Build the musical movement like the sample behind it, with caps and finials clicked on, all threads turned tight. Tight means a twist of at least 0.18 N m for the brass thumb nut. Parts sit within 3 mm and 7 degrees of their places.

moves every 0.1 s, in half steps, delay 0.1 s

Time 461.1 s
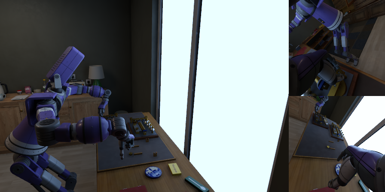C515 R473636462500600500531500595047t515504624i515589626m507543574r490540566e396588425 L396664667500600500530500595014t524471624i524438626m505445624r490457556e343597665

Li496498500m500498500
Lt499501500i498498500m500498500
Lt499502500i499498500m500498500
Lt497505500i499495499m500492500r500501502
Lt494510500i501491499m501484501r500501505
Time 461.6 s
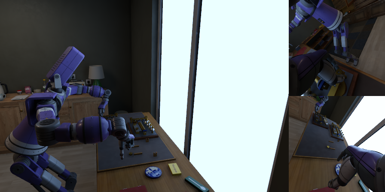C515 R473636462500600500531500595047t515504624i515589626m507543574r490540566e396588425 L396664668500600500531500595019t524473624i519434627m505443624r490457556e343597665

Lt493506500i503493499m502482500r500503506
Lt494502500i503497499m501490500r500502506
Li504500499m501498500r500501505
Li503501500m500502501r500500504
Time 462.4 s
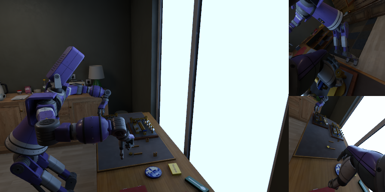C515 R472636462500600500531500595047t515504624i515589626m507543574r490540566e396588425 L396664668500600500530500595036t515479624i524428625m506427625r490460566e343597665

L500476500501498498500
L504466502501490498500
L508460502500480500500
L514466504498466499500
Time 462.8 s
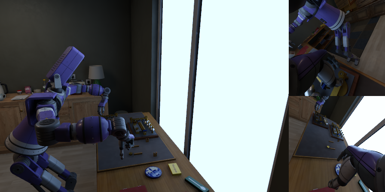C515 R472636462500600500531500595047t515504624i515589626m507543574r490540566e396588425 L397658668501600500525499597036t515479624i524428625m506427625r490460566e341595665

L516478508500454500500
L521486507500444500500
L524492509500438500500
L524494509498436499500
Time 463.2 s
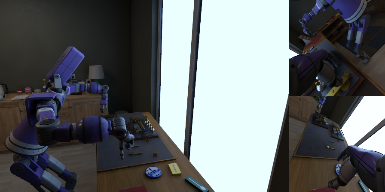C515 R472636462500600500531500595047t515504624i515589626m507543574r490540566e396588425 L401653669500600501489499599036t515479624i524428625m506427625r490460566e337593666

L524494509498434499500
L524496509500434500500
L524496509500436500500
L524496509501436498500
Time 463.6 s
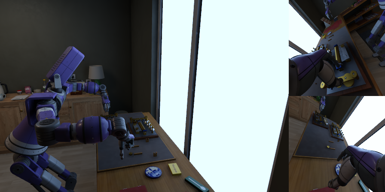C515 R472636462500600500531500595047t515504624i515589626m507543574r490540566e396588425 L406652671500600500443500582036t515479624i524428625m506427625r490460566e330591666

L523498508501436498500
L523498508501436498500
L524498509500436500500
L524500509498436499500
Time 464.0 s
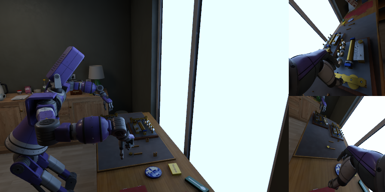C515 R472636462500600500531500595047t515504624i515589626m507543574r490540566e396588425 L411652673500600501411499545036t515479624i524428625m506427625r490460566e323589665

L523500508499436497500
L524500509501434498500
L525502507500436500500
L525502507500436500500
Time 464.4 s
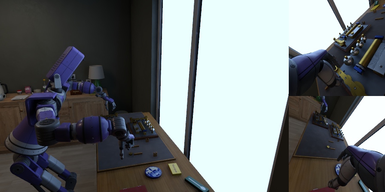C515 R472636462500600500531500595047t515504624i515589626m507543574r490540566e396588425 L417652675500600500400500499036t515479624i524428625m506427625r490460566e321588664

L524502509500434500500
L524504511500434500500
L524504509501434498500
L526504510501434498500e546516506
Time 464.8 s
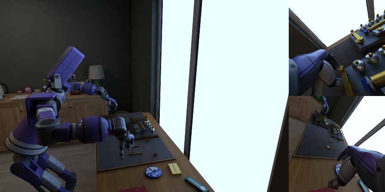C515 R472636462500600500531500595047t515504624i515589626m507543574r490540566e396588425 L422653677500600500412500452036t515479624i524428625m506427625r490460566e325590665

L525504512500434500500e556514504
L525504512500434500500e564514501
L523508508500438500500
L519512507500448500500
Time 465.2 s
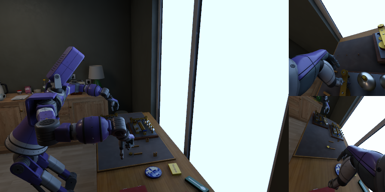C515 R472636462501600500531500595047t515504624i515589626m507543574r490540566e396588425 L427654679500600500446500416036t515479624i524428625m506427625r490460566e337593666

L515514505500460500500
L510514502502474501500
L504512502502486501500
hold
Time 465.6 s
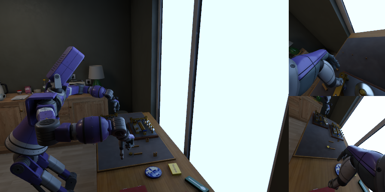C515 R472636462500600500531500595047t515504624i515589626m507543574r490540566e396588425 L430656680500600500470500405036t515479624i524428625m506427625r490460566e347597665

L500502500
hold
hold
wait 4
L499510502
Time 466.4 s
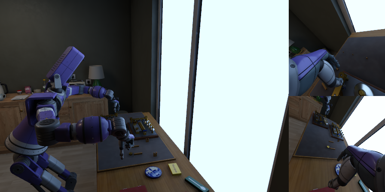C515 R472636462500600500531500595047t515504624i515589626m507543574r490540566e396588425 L430657680500600500471500404036t515479624i524428625m506427625r490460566e348597664

L499522502
L499526502
L501522503
L501518503
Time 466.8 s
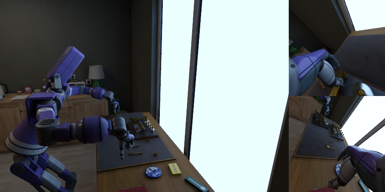C515 R472636462500600500531500595047t515504624i515589626m507543574r490540566e396588425 L430661681500600500471500404036t515479624i524428625m506427625r490460566e348598664

L499514502
L500508500
L500504500t500498500i500503500m500503500
L500502500t500496500i500505500m500505500
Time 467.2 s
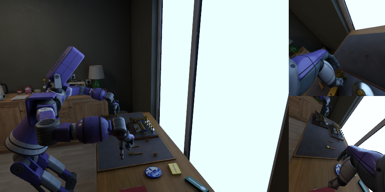C515 R472636462500600500531500595047t515504624i515589626m507543574r490540566e396588425 L430664681500600500471500404036t515479624i524428625m506427625r490460566e349599664

Lt500496500i500505500m500505500
Lt500496500i500505500m500505500
Lt499496500i500505500m500505500
L500500500500502500500i500506500m500505500
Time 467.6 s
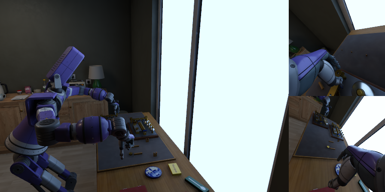C515 R472636462500600500531500595047t515504624i515589626m507543574r490540566e396588425 L430664681500600500471500404026t516474624i524434626m506434625r490460566e349599664

Lt500501500i500506500m500505500
L500500500500502500500i500506500m500505500
Li500501500m500505500
L500500500500504500500m500506500
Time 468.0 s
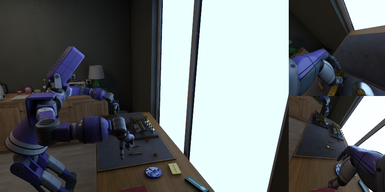C515 R472636462500600500531500595047t515504624i515589626m507543574r490540566e396588425 L430664681500600500469500405021t515475624i524439626m506439626r490460566e348599664

L500500500500506500500t501487497i499508497m500505497r500500499
L499500497500512500500t502477493i498513495m499509494r500500497
L499502497500518500500t502475492i498514495m499510494
L500500500500532500500m499511495r500500497
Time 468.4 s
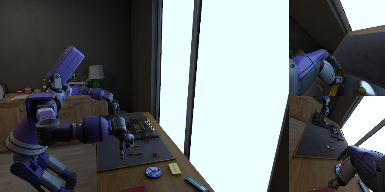C515 R472636462500600500531500595047t515504624i515589626m507543574r490540566e396588425 L430664681500600501463501407017t516472624i525440625m506441625r490460564e347599664

L500500500500544500500t501474491i496515494m500512494r500500497
L500500500498550499500t500471490i496517494m500513494
L500500500498554499500t499468487i496519492m500513493r500500497
L501500498500554500500t497468487i497520492m500512494r500499497
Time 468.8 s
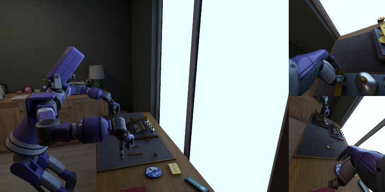C515 R472636462500600500531500595047t515504624i515589626m507543574r490540566e396588425 L430664681500600500435500424015t521472624i524439626m505443624r490460561e341597665

L501500498500552500500t495469487
L501500498500552500500r500499498
L502498496500548500500
L503498495500532500500t494470488i494522491m500508496r500499498
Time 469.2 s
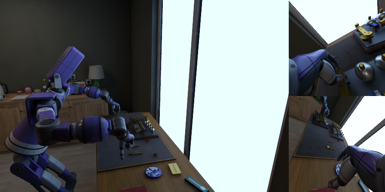C515 R472636462500600500531500595047t515504624i515589626m507543574r490540566e396588425 L430664682500600500411500454013t521471624i526438626m505446623r490459558e336595666

L503498495
hold
Lt492470487m501506496r500499499
Lt495477492i495518494m500505498r500499500
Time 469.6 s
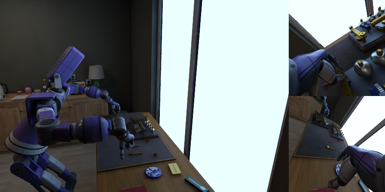C515 R472636462500600500531500595047t515504624i515589626m507543574r490540566e396588425 L430664682500600500408500462013t522470624i527438626m505446623r490458556e335595666

Lt497492498i498506498m500502499
Lt500501500i500499500m499500500r500501500
L503500495500500500500t500501500m500499500r500501500
Lt500502500i500499500m500498500
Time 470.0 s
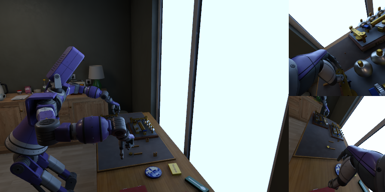C515 R472636462500600500531500595047t515504624i515589626m507543574r490540566e396588425 L430664682500600501407500462016t523472624i526437627m504445624r490458556e335595666

L503500495499496502500t499502500i500498500m500498500
L502500496499494502500t498505499i500493499m500493499r500500502
L501500498500488500500t496506500i499493499m501488500r500501505
L498500499500476500500t495503500i498496499m501486500r500501505
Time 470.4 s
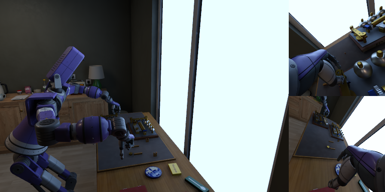C515 R472636462500600500531500595047t515504624i515589626m507543574r490540566e396588425 L430664681500600500409500459025t521476624i526433626m504439624r490458557e336595666

L498500499499446502500t495499501m502492501r500501506
L500500500500418500500t496497501i498504500m501501501r500501506
L502500501501402498500t498495500i499505500m501503501
L502500501500400500500t499494500i499505500m500504500
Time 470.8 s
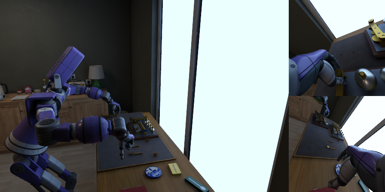C515 R472636462500600500531500595047t515504624i515589626m507543574r490540566e396588425 L430664681500600500437500423030t516476625i524432625m506431625r490460564e339597665

L502500501502436501500t500495500i500505500m500505500
L500498500502474501500t500501500i500505500m500505500
Lt500501500i500505500m500505500
Li500506500m500505500
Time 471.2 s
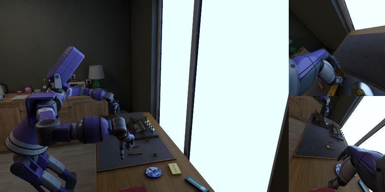C515 R473636462500600500531500595047t515504624i515589626m507543574r490540566e396588425 L430664681500600500471500404022t515474625i524438626m506436625r490460566e348601664

L500502500500502500500i500501500m500505500
Lm500505500
L498502499500504500500t501492499i499505499m500502499
L500502500500506500500t502480494i498512496m500507496r500499498
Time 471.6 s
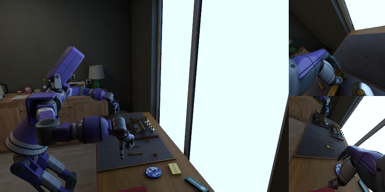C515 R472636462500600500531500595047t515504624i515589626m507543574r490540566e396588425 L430664681500600500470500405020t515475625i524439626m506440626r490460566e348601664

L500500500499512502500t503470490i497517494m499512494r500500497
L500500500499518502500t502474491i497514495m499510495
L500500500500532500500t502476492r500500497
L500500500501544498500r500500497
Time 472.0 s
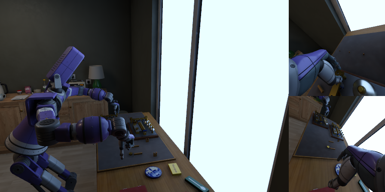C515 R472636462500600500531500595047t515504624i515589626m507543574r490540566e396588425 L430664681500600500459500409016t516472624i524440626m505441625r490460563e346600664

L500500500500550500500t501473490i497516493m500510495
L500500500500552500500t499470488i497518492m500511494r500500497
L500500500500552500500t497468486i497521491m500512494
L500500500500552500500t495468487m500510495r500499497
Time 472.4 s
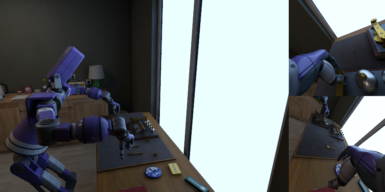C515 R472636462500600500531500595047t515504624i515589626m507543574r490540566e396588425 L430664681500600500428500430015t522471624i523438626m505443624r490460559e339598665

L501500498500552500500t492469487
L501498498500550500500t490470487r500499498
L501498498498534499500
hold
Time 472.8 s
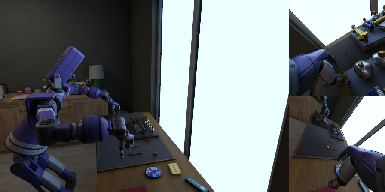C515 R472636462500600500531500595047t515504624i515589626m507543574r490540566e396588425 L430664682500600500408500460013t521470624i525438626m505446623r490459557e335596665

Lt491470487i496524490m501506497r500499499
hold
Lt495476491i495519493m501505498
Lt497491498i492505499m500503499
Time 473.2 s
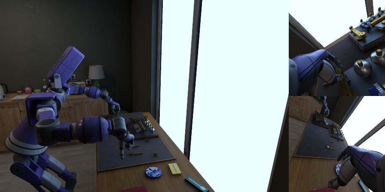C515 R472636462500600500531500595047t515504624i515589626m507543574r490540566e396588425 L430664682500600500408500462011t520469624i532442625m505445623r490458556e335596665

Lt501501500i494496501m500501499r500501501
Lt501501500i497497500m500500499
Lt501501499i499496500m500501498
L501500498t500501500i499497500m500500499
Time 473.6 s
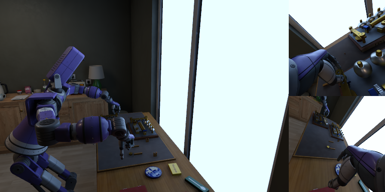C515 R473636462500600500531500595047t515504624i515589626m507543574r490540566e396588425 L430664681500600500407500462018t521473624i526436626m504442624r490458557e335596665

Lt499504500i499494500m500495500r500500501
Lt496509500i499491499m501487501r500501505
Lt495507500i499493499m501484501r500501505
Lt496503500i499497499m502490501r500501506
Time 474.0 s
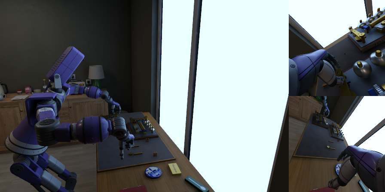C515 R472636462500600500531500595047t515504624i515589626m507543574r490540566e396588425 L430664681500600500407500463032t519478624i525429626m505434624r490459559e335596665

Lt497499501m501497501r500500505
Lt498498500
hold
Lr500500501
L500498500
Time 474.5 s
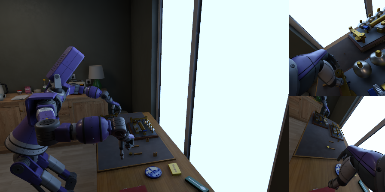C515 R472636462500600500531500595047t515504624i515589626m507543574r490540566e396588425 L430664681500600500407500462036t515478624i524427625m506427626r490459565e335596665

L500488500
L501476498t500502500i500498500m500498500
L504466486500504500500
L507460470500510500500t500502500
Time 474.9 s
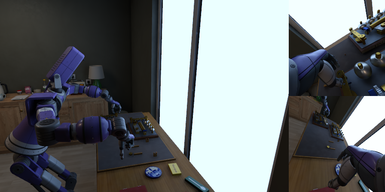C515 R472636462500600500531500595047t515504624i515589626m507543574r490540566e396588425 L430660681500600500407500463037t515479624i524427625m506427626r490460566e335596666

L514466447500516500500e504488502
L523474427500520500500
L528484410500526500500
L530494402500530500500
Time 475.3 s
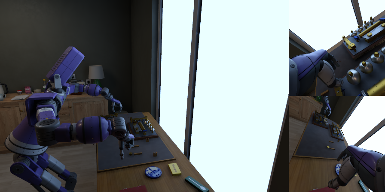C515 R472636462500600500531500595047t515504624i515589626m507543574r490540566e396588425 L434654668500600500403500475040t515480624i524426625m506426626r490460566e336594666

L530500397500530500500
L529502394500530500500
L530500397500530500500
L530498397500530500500e553510491
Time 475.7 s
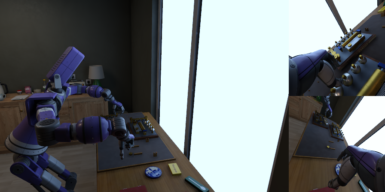C515 R472636462500600500531500595047t515504624i515589626m507543574r490540566e396588425 L441653645500600500400500498040t515480624i524426625m506426626r490460566e343596665

L529500399500530500500e553510489
L529500399498530499500e560512486
L529502399497530501500e564514481
L531504395500530500500e568514476
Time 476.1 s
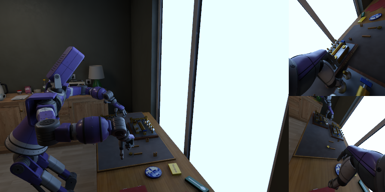C515 R472636462500600500531500595047t515504624i515589626m507543574r490540566e396588425 L447653623500600500402500521040t515480624i524426625m506426626r490460566e355599663

L531510400500528500500
L529514399500528500500
L528516401500530500500
L529518399498530499500
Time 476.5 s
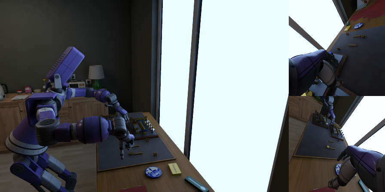C515 R472636462500600500531500595047t515504624i515589626m507543574r490540566e396588425 L454656600500600500409500542040t515480624i524426625m506426626r490460566e370603657

L530520402498528499500e566516451
L529520399500528500500e567512445
L529520399500530500500e565514440
L528520401498530499500e561516435
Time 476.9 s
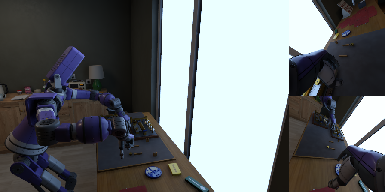C515 R472636462500600500531500595047t515504624i515589626m507543574r490540566e396588425 L460660578500600500421500561040t515480624i524426625m506426626r490460566e385607645

L529522399499530497500e560516428
L530520402501528498500
L530520397500528500500
L528520401500528500500
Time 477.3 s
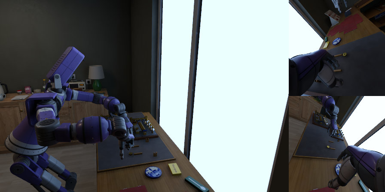C515 R472636462500600500531500595047t515504624i515589626m507543574r490540566e396588425 L467665556500600500437500577040t515480624i524426625m506426626r490460566e398610629

L527520404498528499500
L527522404499528497500
L524524419501522498500
L519524440500516500500
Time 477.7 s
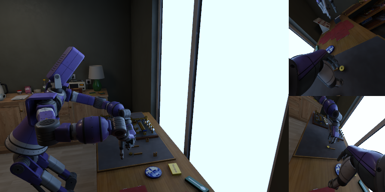C515 R472636462500600500531500595047t515504624i515589626m507543574r490540566e396588425 L472669534500600500454500589040t515480624i524426625m506426626r490460566e407613608

L511520466499510497500
L507516481499506497500
L503510495
hold
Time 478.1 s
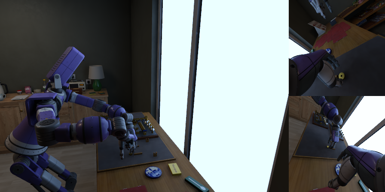C515 R472636462500600500531500595047t515504624i515589626m507543574r490540566e396588425 L475673527500600499461501592040t515480624i524426625m506426626r490460566e409615595

L500500500
hold
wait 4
L500508500
L500516500502500501500
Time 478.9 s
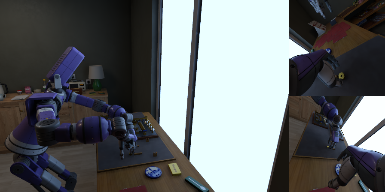C515 R472636462500600500531500595047t515504624i515589626m507543574r490540566e396588425 L475674527501600499461501592040t515480624i524426625m506426626r490460566e409615595

L502524501
L502528501
L500524500e498504490
L500518500
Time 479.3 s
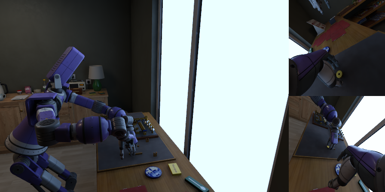C515 R472636462500600500531500595047t515504624i515589626m507543574r490540566e396588425 L475679527500600500461500592040t515480624i524426625m506426626r490460566e408617592

hold
hold
hold
L499500502t500495500i500505500m500506500
hold
